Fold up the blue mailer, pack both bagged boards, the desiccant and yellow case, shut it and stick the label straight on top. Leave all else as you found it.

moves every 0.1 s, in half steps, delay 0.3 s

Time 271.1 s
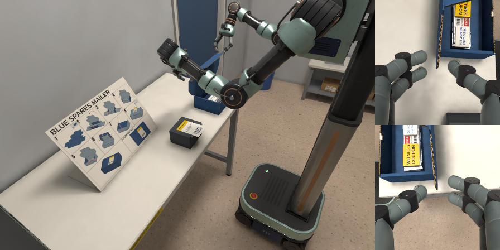C540 R535631576464581453416495555025t500478645i512521646m488521647e616607557 L486631497527581552586505449025t500522646i512479646m488479646e533611426

R481538468500498500500 L513540519
R487530477 L511530518500500500500
R494520485 L509516511
L505502504
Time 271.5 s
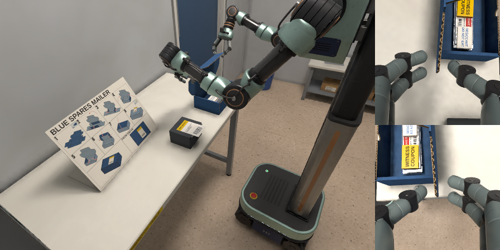C540 R532637572465581452416495554025t500478645i512521646m488521647e614609553 L487637500527581553586505449025t500522646i512479646m488479646e536613428

hold
hold
hold
hold
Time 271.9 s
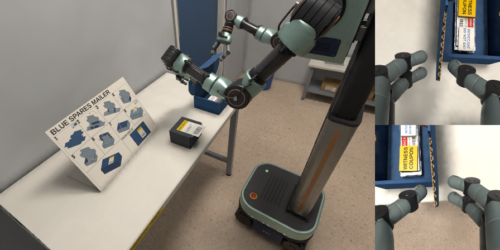C540 R531640570465581452416495553025t500478645i512521646m488521647e613610551 L488640502527581553586505449025t500522646i512479646m488479646e538613429

R502498501
L502498501
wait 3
Rt500504500i500496500m500495500 Lt500495500i500504500m500504500
hold
